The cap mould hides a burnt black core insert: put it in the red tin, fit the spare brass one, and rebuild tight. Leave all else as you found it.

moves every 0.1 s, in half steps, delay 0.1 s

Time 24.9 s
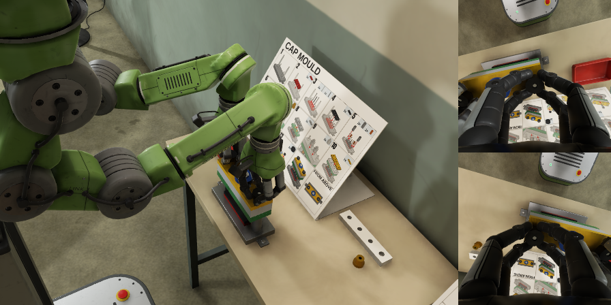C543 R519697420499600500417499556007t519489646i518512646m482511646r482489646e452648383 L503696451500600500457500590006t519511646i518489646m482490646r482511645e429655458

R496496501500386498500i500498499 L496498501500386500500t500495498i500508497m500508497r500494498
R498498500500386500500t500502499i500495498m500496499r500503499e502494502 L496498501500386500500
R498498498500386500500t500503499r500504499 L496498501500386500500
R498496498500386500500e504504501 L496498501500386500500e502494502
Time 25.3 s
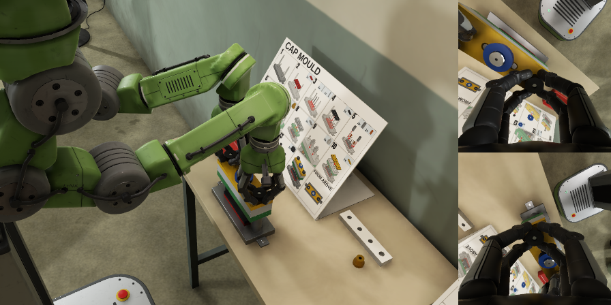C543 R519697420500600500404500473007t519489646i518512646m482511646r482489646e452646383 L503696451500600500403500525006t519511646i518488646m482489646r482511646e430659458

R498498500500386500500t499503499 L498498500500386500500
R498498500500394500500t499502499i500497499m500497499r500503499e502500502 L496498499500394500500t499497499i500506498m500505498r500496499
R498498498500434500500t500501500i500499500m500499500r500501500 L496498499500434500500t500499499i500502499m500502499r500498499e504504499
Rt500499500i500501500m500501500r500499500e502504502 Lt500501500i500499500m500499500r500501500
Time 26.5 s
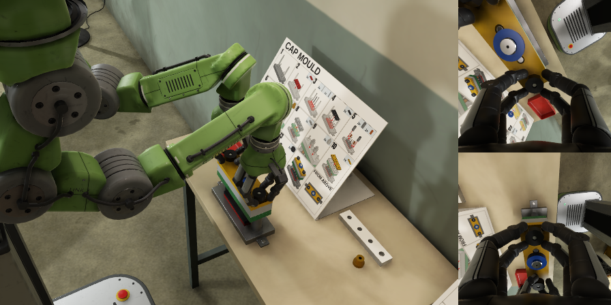C543 R519696419500600500402500479023t518481646i518520646m482520646r482480646e453652383 L503696451499600500405499531022t519519646i518481646m482480646r482519646e429654458

R496498501500614500500 L498498500498614500500
R498500500500614500500 L498500500500614500500
R498500500500614500500 L498498500500614498500
R498498500500614500500 L496500501500614500500
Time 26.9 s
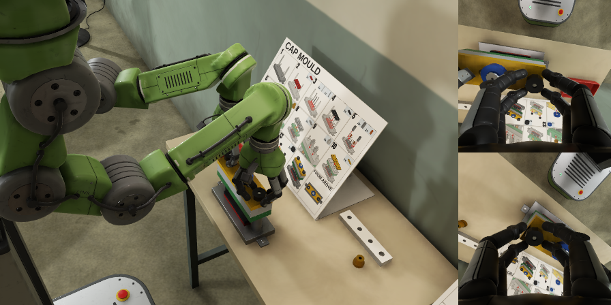C543 R519696420500600500421500562023t518481646i518520646m482520646r482481646e454657384 L503696451500600500463500593022t519519646i518480646m482480646r482519646e428651458

R498498500500614500500 L498498500500614500500
R498498500500614500500 L498498500500614500500
R498500500500614500500 L498498500500614500500
R498500500500614500500 L496498501500614500500
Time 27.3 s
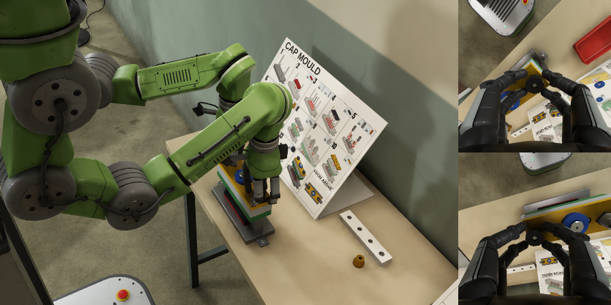C543 R519696420500600500497500600023t518481646i518520646m482520646r482481646e455661385 L503696451500600500547500588022t519519646i518480646m482480646r482519646e427648458

R498498500500614500500 L498498500500614500500
R496498501500612500500 L498498500500614500500
R496498499500612500500 L496500499500614498500
R498498498500614500500 L496500499500614498500t499501500
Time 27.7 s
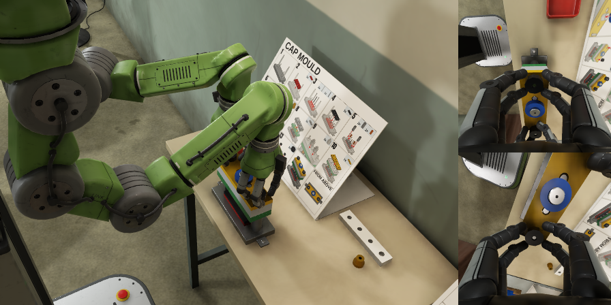C543 R519696420500600500574500567023t518481646i518520646m482520646r482481646e455662385 L503696451500600500598500520022t519519646i518480646m482480646r482519646e426644458

R498498500500616500500 L498498500500614500500
R498498500502616500500t500502500i500498500m500498500r500501500 L498498500500614500500t500499500i500502500m500502500r500499500
R498500500502614500500t500504500i500496500m500496500r500503500 L498498500500616500500t500497500i500505500m500504500r500496500
R498498500500606500500t500504500 L498498500500608500500
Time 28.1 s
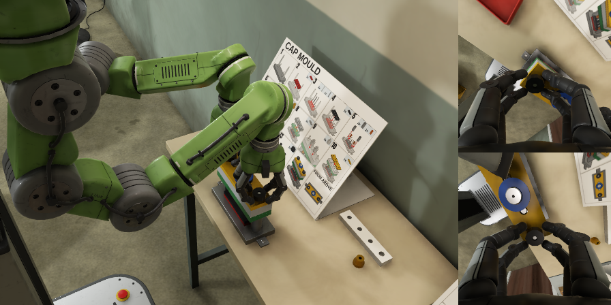C543 R519696420500600500599500486021t518482646i518519646m482519646r482481646e456662385 L503696451500600500579500438021t519519646i518481646m482481646r482519646e426641458

R496498501500566500500t500504500i500496500m500496500r500503500 L498498500500564498500t500497500i500505500m500504500
Rt500504500i500496500m500496500r500503500 L498498500500520498500t500497500i500504500m500504500r500496500
Ri500496500m500496500r500503500 L496500501500502500500t500497500m500504500
Rr500503500 Lt500501500i500501499m500500501r500501500
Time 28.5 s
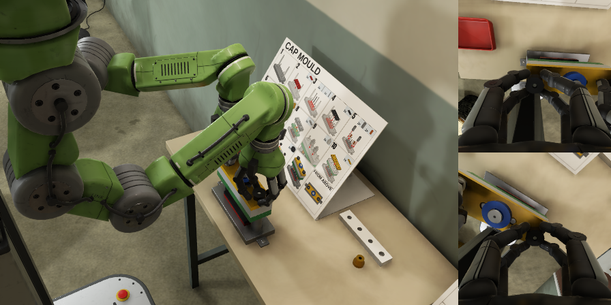C543 R518696420500600500586500448012t518487646i518515646m482514646r482485646e456662385 L503696451500600500548500412012t518515646i518486647m482486646r482515646e426640459

Rt500503499i500495498m500495498r500504499 Lt500495498i500510496m500508497r500492497
Rt500508497i500488495m500488495r500511496 L498498500t500490496i500518492m500516493r500484493
R498498498500492500500t500511495i500485493m500485493r500514494 L498498500500492500500t500488495i500520491m500518491r500481492
R498498498500452498500t500508496i500488495m500487495r500511495 L498496498500452500500t500488495i500520490m500518491r500481491
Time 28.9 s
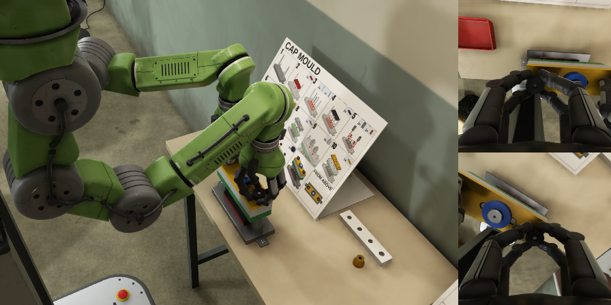C543 R519697420500600500587501451006t519490646i518511645m482511645r482489645e456662385 L503697451500600500551500414004t519511645i518491645m482490645r482511645e426640459

R498498500500410498500t500508496i500488495r500510496 L498496498500410500500i500518491m500517492
R496496501500390500500t499507498i500490497m500491497r500508497 L498496498500390498500t500488495i500519491m500517492
R496496501500386500500t499507497i500489496m500490496r500509496 L498496500500386498500t499488495i500521490m500518491r500480491
R498496500500386500500t499508497i500487495m500489495r500510496 L498496500500386500500t499487494i500522489m500520490r500479490
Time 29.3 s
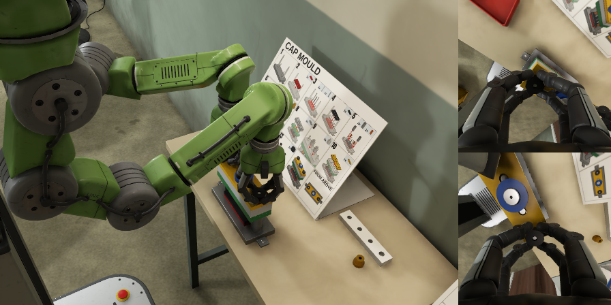C543 R519696420500600500597500525004t519491645i518511646m482510645r482490645e454659384 L503696451501600500596499473003t519510645i518491645m482491645r482510645e426644459

R498496500500386500500t499506498i500489496m500490496r500508497 L498496500500386500500m500519491r500480491
R498498500500386500500t499505498i500492497m500493497r500506498 L498496500500386500500t499489495i500519491m500516492r500483492
R496498501500386498500t499504499i500494498m500495498r500504499 L498496500500386500500t499491496i500516492m500514493r500485493
R496498499500386498500t499502499i500496499m500497499r500503499 L498496500500384500500t499492497i500515494m500513495r500487494
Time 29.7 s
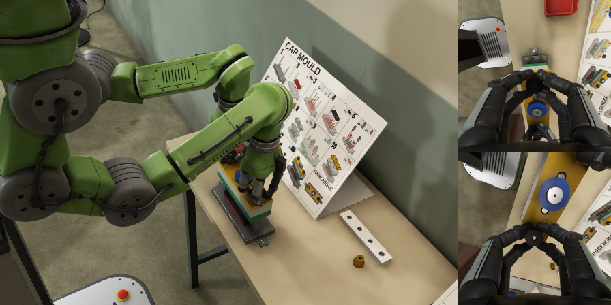C543 R519696420500600500543500590005t519490646i518511646m482510645r482489645e453655384 L503696451500600500583500556003t519510645i518491645m482491645r482510645e427648458

R498498498500386500500t499501499i500498499m500499499r500501499 L498496500500386500500t500493497i500514494m500511495r500488495
R498498500500386500500m500499500r501500500 L498498500500386500500i500513494m500510495r500489495
R496498501500386500500t499500500i500499500m501500500r500499501 L498498500500386500500t500494498i500512495m500509496r500490496
R498498500500386500500t499502499i500497499m500497499r500502499 L496498501500386500500t499495498i500510496m500508497r500492497
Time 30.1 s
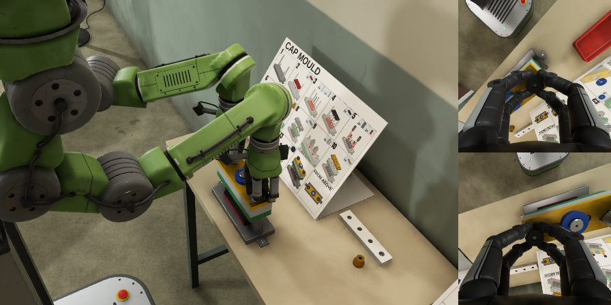C543 R519696420500600501459499591007t519489646i518512646m482511646r482488646e453651383 L503696451500600500510500599004t519511645i518491646m482490645r482510645e428652458

R498498500500386498500t499504499i500495498m500495498r500505498 L497498503500384500500m500507497
R498498498500384498500m500496498r500504498 L497498503500384500500t499496498i500509496m500506498r500493497
R496498501500384500500t499503499 L496498501500386500500i500508496m500506498r500494497
R496498501500386500500t499502499i500496499r500502500 L496498501500388500500t500497499i500507497m500505498r500495498
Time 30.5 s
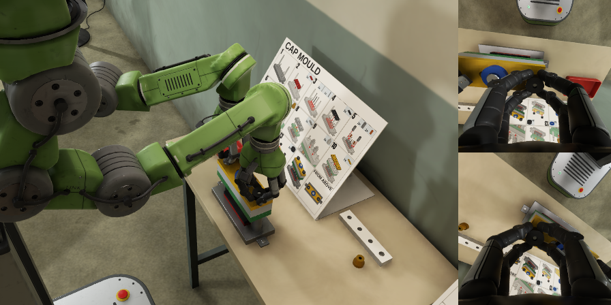C543 R519696420499600500404499527005t519490646i518512646m482511646r482489645e452647383 L503696451500600500430499572005t519511645i518490646m482489646r482510646e429655458

R498498498500386498500t499501499i501497499m501498499r501501500 L496498501500386500500
R498498500500386498500 L496498501500386500500i500509496m500507497r500494497
R498498500500386500500 L496498501500386500500t499496498
R498498500500386500500t500503499i501496499m501496499r501503499e505518503 L496498501500386500500i500509497m500506498e500498502
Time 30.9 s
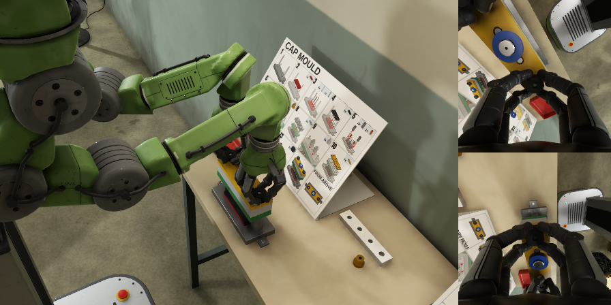C543 R519696420499600500417499444006t519490646i518512646m482511646r482489645e452643383 L503696451499600500400499493005t519511646i518490646m482489646r482511645e430659458

R498498498500394500500e505526503 L496498501500394500500t500497499i500506498m500505499r500496499
R498498500500434500500t500501500i500499500m500499500r500501500 L496498501500434498500t500499500i500502500m500502500r500498500e500500500
Rt500499500i500501500m500501500r500499500 L496498501500478498500t500501500i500499500m500499500r500501500
Rt500498500i500502500m500502500r500498500 L496500499500498500500t500501500
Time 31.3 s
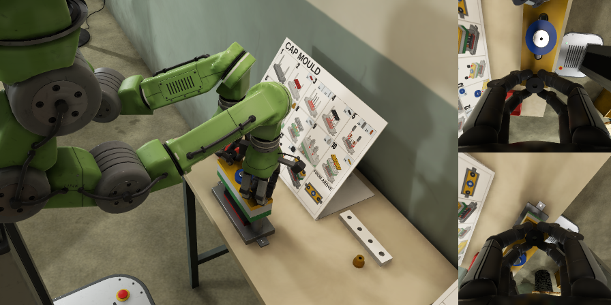C543 R519696420499600500455499411007t519490646i518512646m482511646r482488646e452646383 L503696451500600500417500445007t519512646i518489647m482489646r482511646e430658458

R498498498500508498500t499497500i500502500m500503500r500498500 L498500500500510500500t500502499i500498499m500498499r500502499
R498496498500548498500t499497500i500503500m500503500r500497500 L498496500500550500500t500503500m500497500r500503500
R498494500500590500500t499493500i500507500m500507500r500493500 L498494500500590500500t500507500i500493500m500493500r500507500
R498494500500610500500t500486500i500513500m500512500r500485501 L498496498500610500500t500514501i500486500m500486501r500513501
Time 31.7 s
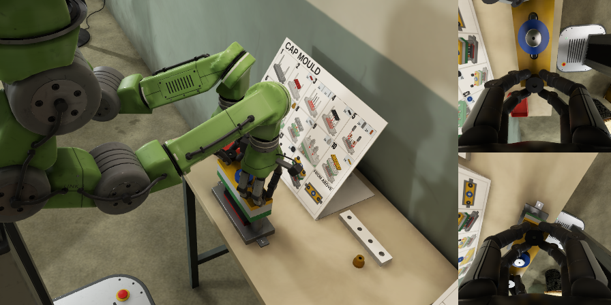C543 R519696420500600500427500432015t518485646i518516646m482515646r482485646e452647383 L503695451500600500402500478014t519516646i518485646m482485646r482515646e430657458

R498498500500614500500i500511500m500511500r500486500 L496498501500614500500i500487500m500487500
R498498500500614500500t500493500r500493500 L496498501500614500500t500506500i500492500m500492500
R496498501500614500500r500498500 L498498500500614500500t500501500
R496498501500614500500 L498498500500614500500
